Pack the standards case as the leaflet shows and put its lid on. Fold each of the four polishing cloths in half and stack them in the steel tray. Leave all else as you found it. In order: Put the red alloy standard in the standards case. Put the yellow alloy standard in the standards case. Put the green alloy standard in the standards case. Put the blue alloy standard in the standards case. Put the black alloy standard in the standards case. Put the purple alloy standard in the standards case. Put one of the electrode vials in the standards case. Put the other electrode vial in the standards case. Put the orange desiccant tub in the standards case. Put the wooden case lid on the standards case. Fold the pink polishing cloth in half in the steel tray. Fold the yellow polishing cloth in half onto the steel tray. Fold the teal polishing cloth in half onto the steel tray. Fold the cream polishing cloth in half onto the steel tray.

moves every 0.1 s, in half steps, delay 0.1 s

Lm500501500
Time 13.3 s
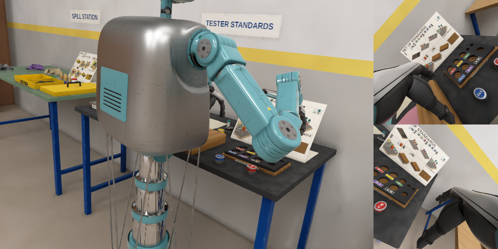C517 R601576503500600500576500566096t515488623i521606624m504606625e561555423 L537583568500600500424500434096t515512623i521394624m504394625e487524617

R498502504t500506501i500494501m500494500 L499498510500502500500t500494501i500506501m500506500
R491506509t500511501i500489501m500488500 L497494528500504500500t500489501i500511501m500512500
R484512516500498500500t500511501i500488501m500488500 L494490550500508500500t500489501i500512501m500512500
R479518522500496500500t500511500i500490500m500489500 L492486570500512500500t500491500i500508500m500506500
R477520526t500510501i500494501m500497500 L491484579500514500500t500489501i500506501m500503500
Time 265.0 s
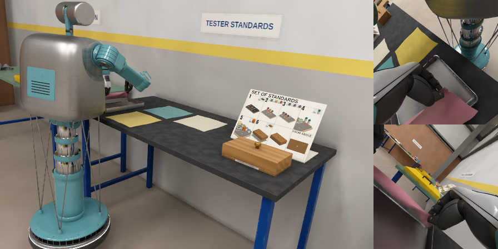C517 R398607783467590529434456560000t516535624i522548625m504545624e437572687 L365608743468591527435458563000t517465623i521450624m504455625e296564745

R518522484 L518522484
R518522484 L516522484
R518522484 L516522484
R518522484 L518522484
R518522484 L518522484
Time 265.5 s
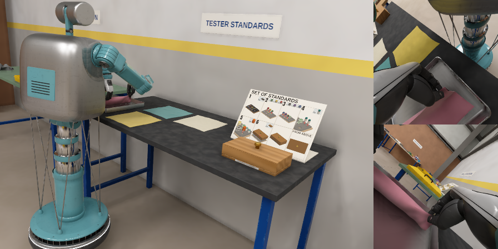C517 R403613779467590529434456560000t516535624i522548625m504545624e439575682 L370615738468591527435458563000t517465623i521450624m504455625e301568742

R520524484500500498500 L518522484498500498500
R518522484498500498500 L518522482
R518520484496500498500 L518520482498500498500
R518520484e511500489 L518520484498500498500
R518520486498500496500 L516520486498500496500
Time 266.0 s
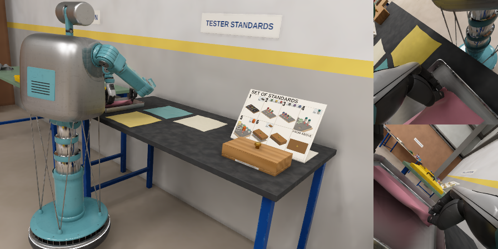C517 R408619774468591528433458561000t516535624i522548625m504545624e441578678 L375620733470592526434460564000t517465623i521450624m504455625e305571740

R514518487 L514516487
R509512491498500498500 L511512489498500498500
R509508495 L507508493
L502504496
hold
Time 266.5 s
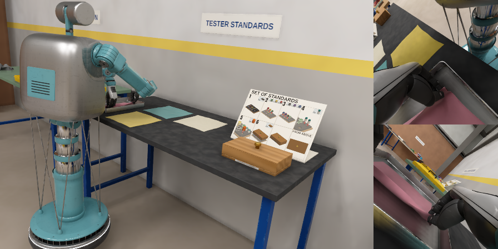C517 R411623772470592527432460562000t516535624i522548625m504545624e443578676 L378624731471592525433462564000t517465623i521450624m504455625e307573738

R500500500
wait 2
R504504496 L502506496
R507508493 L507510493
R509510491502500502500 L509510491502500502500
R509510493 L509508493
L507506495
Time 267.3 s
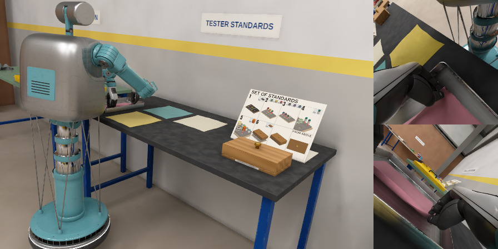C517 R412624770470591527433459561000t516535624i522548625m504545624e443579675 L379626730471592525434461564000t517465623i521450624m504455625e309573737

hold
hold
R502502500
Rm501493496
R502500498t501517494i498490495m501499498 Lt500485495i500506497m500500498
Rt500504499i499507501m500510501 L504502496t499496499i500495500m500493498
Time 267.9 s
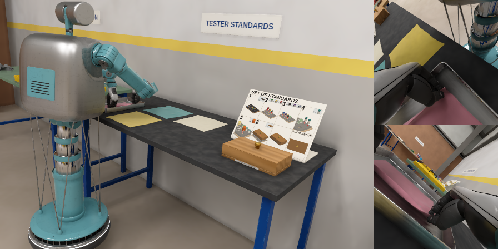C517 R413625770469591528433459561000t516535624i522548625m503545624e443579674 L380626729471592526434461564000t517465623i521450624m504456625e309574737

R504500498t499495501i500516502m500517502 L505502494t499504501i500487501m500483501
R504500496t499492501i500515500m501518501 L505502493t498507501i500487501m500484501
R504500496i500512499m501513500 L505502494t498508502i500489501m500485501
R502500496i500505500m501505500 L507500495t499504501i500496501m500485501
R504500496t500499500i500501500 Lm500486501
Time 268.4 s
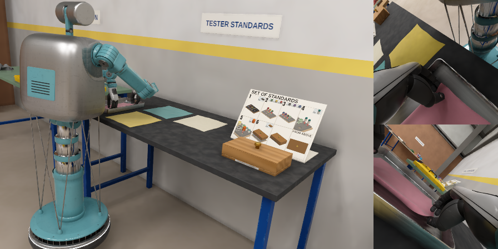C517 R413625769469591528433459561018t515530624i521563625m504564625e444579674 L380626729471592525434461564016t515470624i521437625m504442624e310574736

L505500494m500488502
Rm500499500 L505500494
hold
Li501498501
Lm499495502
hold
Li500497500m499496502
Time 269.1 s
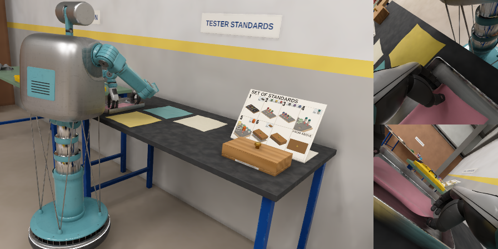C517 R414625769469591528433459561020t515529624i521564625m504564625e444580673 L381626728470592526434461564021t515471624i521437626m504433625e311574736

R502498498
Lm500496502
Li500497500m500496502
Lm500497502
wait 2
Li500499501
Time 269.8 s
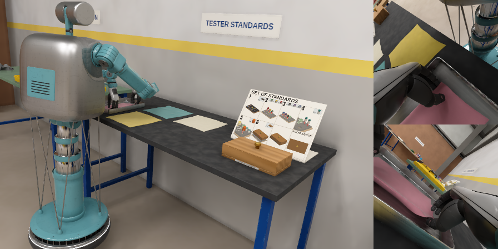C517 R414625768469591528433459561020t515529624i521564625m504564625e444579673 L381626728470592526434461564021t515471624i521435625m504435626e311574736

R500496500t500494500i500506500m500506500 L502496500t500506500i500492501m500489501
R500488500t500489500i500512500m500512500 L502488500t500511500i500485500m500482500
R500476500498500498500t500486500i500514500m500514500 L502476498498500498500t500514500i500480499m501480499
R500466498496500496500 L502466496496500496500i500490499m501483498
R502462496494500495500 L502460496495500493500i500498500m500493499
R502460496493500493500 L502458496493500491500i500504501m500504500
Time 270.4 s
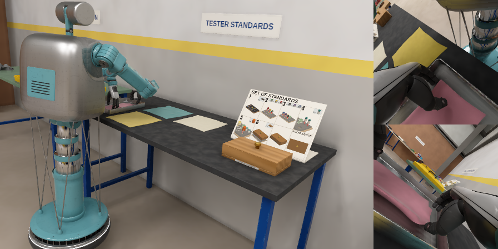C517 R414620768471592526432461562046t515516624i521578625m504578625e447578673 L381621727472593525433463564053t515484625i521417625m505415625e310572737

R503462494491500491500 L503460494491500491500m499508501
R505462493489500489500 L505460494491500491500i500502500
R505464491489500489500 L505462493489500489500m500503500
R505468491491500489500 L505468491489500489500
R503474494491498491500 L503476492491500491500
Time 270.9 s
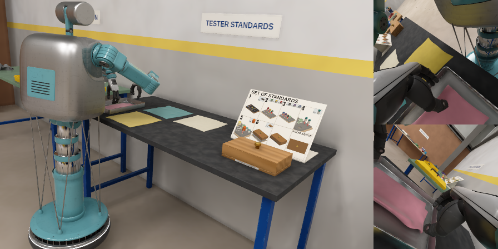C517 R416610766479596519429472565050t515514624i521579625m504579625e452571673 L383610726481597517430475567051t515486624i521421625m504420626e308571739

R503480494493498493500e511476507 L503482494495500493500
R500488496496500496500 L502488496496500496500
L502494498
R500500500
hold
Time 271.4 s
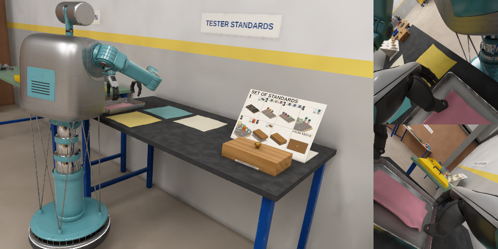C517 R416605765485598514428479566050t515514624i521579625m504579625e455567674 L384606724486598512429482568050t515486624i521421625m504420625e307571739

hold
hold
R491504505500498500500
R481508510498496500500
R468514514498496498500
R462516518498496498500
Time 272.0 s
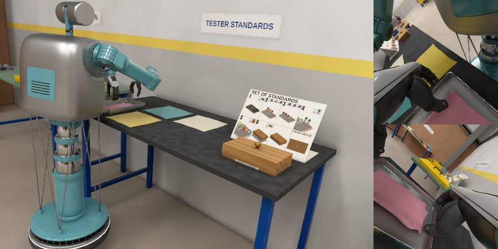C517 R414606766485598513426480565050t515514624i521579625m504579625e453567676 L384606724486598512429482568050t515486624i521421625m504420625e307571739

R458518517498494498500
R458518519498494498500
R458520519498494498500
R462522518498494498500
R466526516500496498500
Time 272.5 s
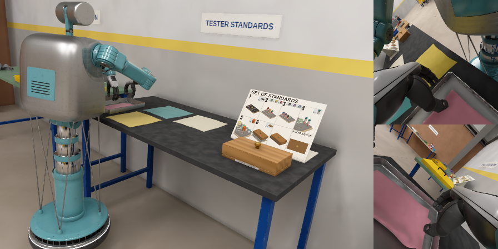C517 R403611771486598511423482561050t515514624i521579625m504579625e445568684 L384606724486598512429482568050t515486624i521421625m504420625e307571739

R470528517500496498500
R476530513
R483530510
R491526507
R495518506
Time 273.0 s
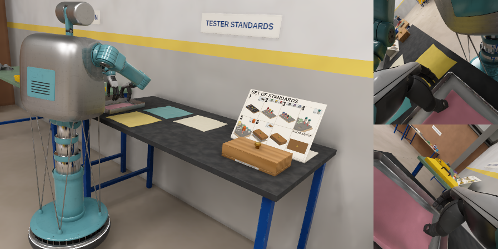C517 R396619774487599510421484559050t515514624i521579625m504579625e436569688 L384606724486598512429482568050t515486624i521421625m504420625e307571739

R498510504
hold
hold
hold
R500504500
R500510500
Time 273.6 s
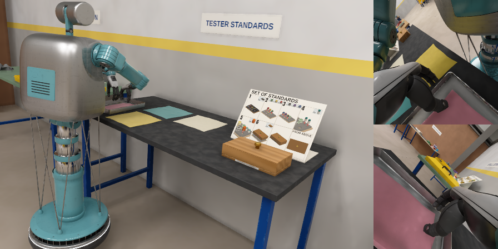C517 R395621775487599510421484559050t515514624i521579625m504579625e434570689 L384606724486598512429482568050t515486624i521421625m504420625e307571739

R500516500
R500520500
R500516500
R500510500
hold
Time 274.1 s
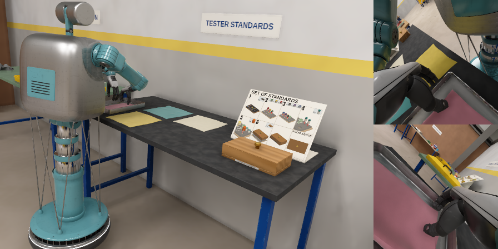C517 R396625775487599510421484559050t515514624i521579625m504579625e432571689 L384606724486598512429482568050t515486624i521421625m504420625e307571739

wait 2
R500502500
Rt501500500
R504502498
R509502495
R513502493
R515502492
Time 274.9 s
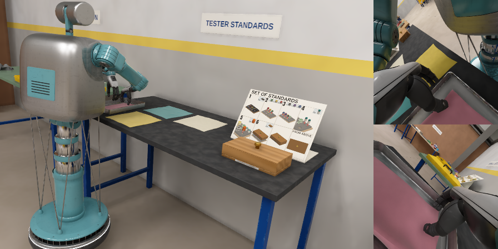C517 R397626775487599510421484559049t515515624i521579625m504579625e433571689 L384606724486598512429482568050t515486624i521421625m504420625e307571739

R513502493
R508502497t500498501
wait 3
Rt499497500
hold
hold
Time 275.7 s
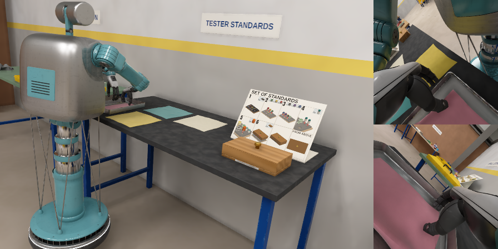C517 R399626773487599510421484559049t515515625i521579625m504579625e435572688 L384606724486598512429482568050t515486624i521421625m504420625e307571739

R502502498t499497500
R504502498
R506502499
R508502499
R508502497
R508502497
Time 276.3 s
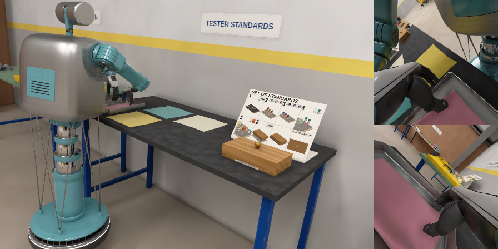C517 R400626773487599510421484559050t515514625i521579625m504579625e435572687 L384606724486598512429482568050t515486624i521421625m504420625e307571739

R508502499
R506502499
R504502498t500498499
R504502498
hold
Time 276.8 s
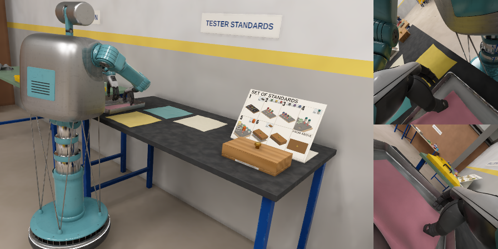C517 R402626773487599510421484559050t515514624i521579625m504579625e436572687 L384606724486598512429482568050t515486624i521421625m504420625e307571739

hold
hold
R496500502t500499501
R494500503
R492502503t501500501
R490502503t501502500
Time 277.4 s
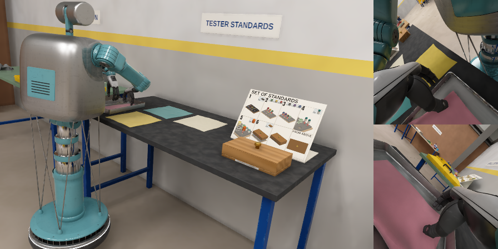C517 R402626773487599510421484559052t515512624i521579625m504579625e436572687 L384606724486598512429482568050t515486624i521421625m504420625e307571739

R488502503
R487502505t501502500
R487502505t501502500
R488502503
R488502503
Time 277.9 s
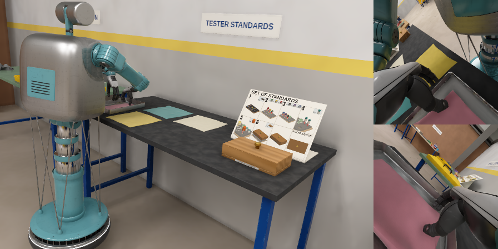C517 R399626774487599510421484559050t515514624i521579625m504579625e434572688 L384606724486598512429482568050t515486624i521421625m504420625e307571739

R487502505500500500500
R487502505
R488502503
R490502503
R492502503
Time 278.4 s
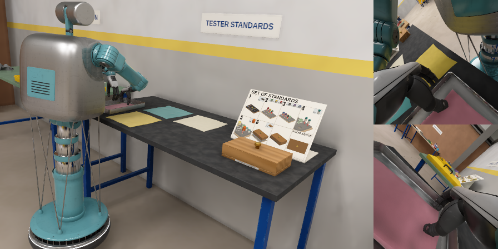C517 R395626775487599509421484559050t515514624i521579625m504579625e433572689 L384606724486598512429482568050t515486624i521421625m504420625e307571739

R494502503
R494502501
hold
hold
hold
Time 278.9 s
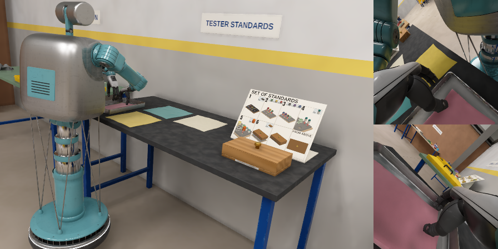C517 R394626775487599510421484559049t515514624i521579625m504579625e431572689 L384606724486598512429482568050t515486624i521421625m504420625e307571739

R500490500500500500500e510490501
R502478500500502498500t500500501
R508480503498510496500
R512492503497518494500t499500500
R516498504495520489500
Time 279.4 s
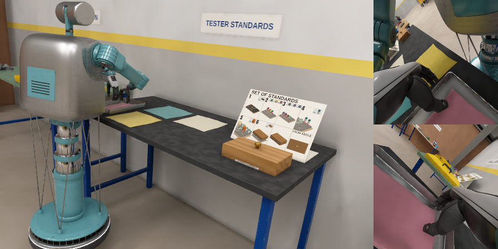C517 R395623775490599509423487563050t515514625i521579625m504579625e434570689 L384606724486598512429482568050t515486624i521421625m504420625e307571739

R516500504495520489500t500500499
R515500506497522490500
R515500506495522489500
R515500506495522489500
R514500504495520489500
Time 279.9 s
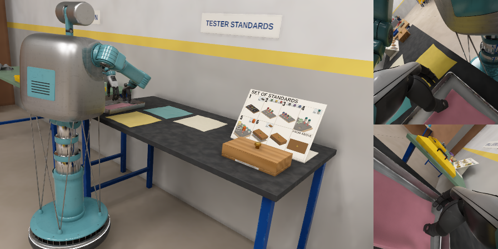C517 R399623777502600505437497578049t515515624i521579625m504579625e437568689 L384606724486598512429482568050t515486624i521421625m504420625e307571739

R514500504497518490500
R512500503497516492500
R510500503497514494500
R506500503499510494500
hold
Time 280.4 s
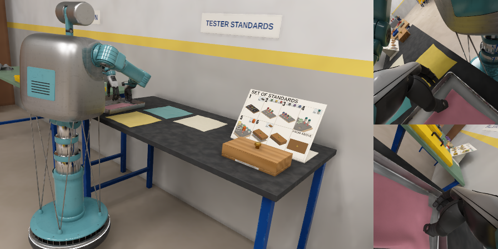C517 R403623777510599501450504586049t515515624i521579625m504579625e437566690 L384606724486598512429482568050t515486624i521421625m504420625e307571739

hold
hold
R502504500t500505500i500495500m500495500
R504506500500502500500
R506506501500504500500i500495500m500495500
R506508501500504500500t500503500i500498500m500499500
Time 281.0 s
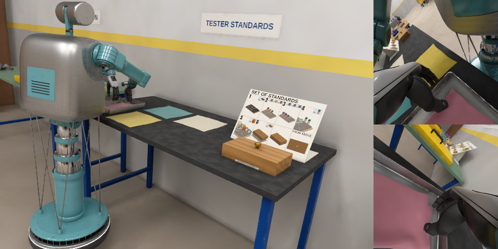C517 R403623777511599501451504587043t515518624i521576625m504576625e436566690 L384606724486598512429482568050t515486624i521421625m504420625e307571739

R506510503498504500500t500511498i500493499m500497499
R504512502t500501500i500499500m500499500
R502510500t500507499i500494499m500496499
R500510500t500496501i500503500m500501500
R500506500
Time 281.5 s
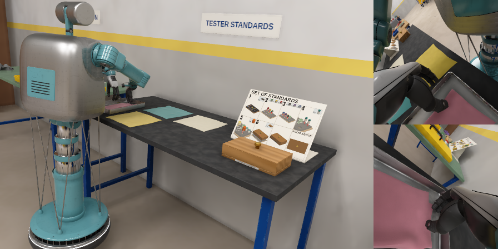C517 R405626778511599500453505588032t515524624i521571625m504572625e435567690 L384606724486598512429482568050t515486624i521421625m504420625e307571739

R500504500i500504501m500502501
hold
hold
R500502500t500499500
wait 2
R500502500502502500500
R500504500502502502500
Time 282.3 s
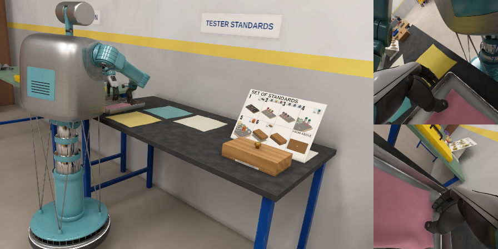C517 R405627778511599501453505588037t515521624i521573625m504573626e435567690 L384606724486598512429482568050t515486624i521421625m504420625e307571739

R502504500504500502500
R502504498
R502504498502500500500i500502500
hold
hold
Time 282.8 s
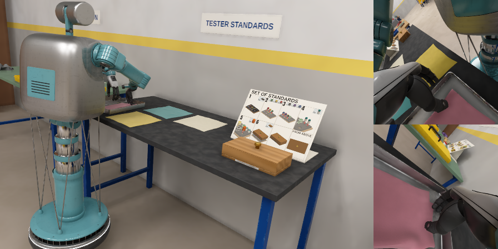C517 R405627778510599503454502589037t515521624i521573625m504573626e436569689 L384606724486598512429482568050t515486624i521421625m504420625e307571739

R502504498500494500500t500495500i500506500m500504500
R504504498500490500500t500494500i500507500
R506502499500488500500t500494500
R506502499500488500500t500495500i500505500
R504502498i500503500
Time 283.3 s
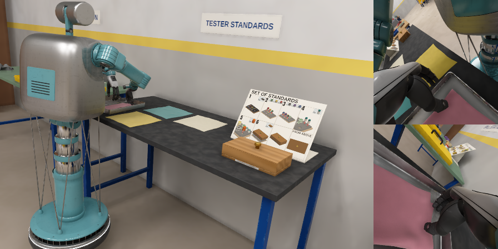C517 R405627778509599504448501586045t515517624i521578625m504577626e437568689 L384606724486598512429482568050t515486624i521421625m504420625e307571739

hold
Rt500498501i500500501
Rt500503500i500499500m500498499
Rt500509499i500495500m500496499
Rt501515498i500491499m500495499
Rt501512498
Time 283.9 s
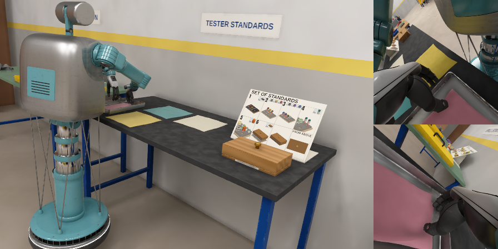C517 R406627777509599505446501584044t515518624i521578625m504576625e437568688 L384606724486598512429482568050t515486624i521421625m504420625e307571739

Rt500506500m500497500
Rt500500501m500497500
Rt499498501i500500501
Rm500498500
Rt500498500
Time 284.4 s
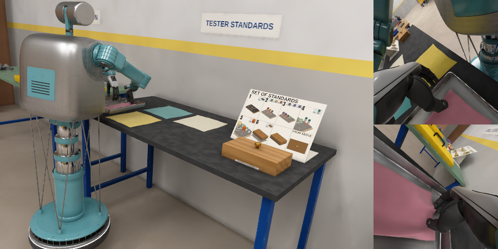C517 R406627777509599505446501584028t516528623i521571625m504570625e437568688 L384606724486598512429482568050t515486624i521421625m504420625e307571739

Rm500499501
Rt500498501
hold
Rm500499500
Ri501500500m500498500
Rt499500500i500499500
R500500502
R500498504
R499492506
R497484508t500501500
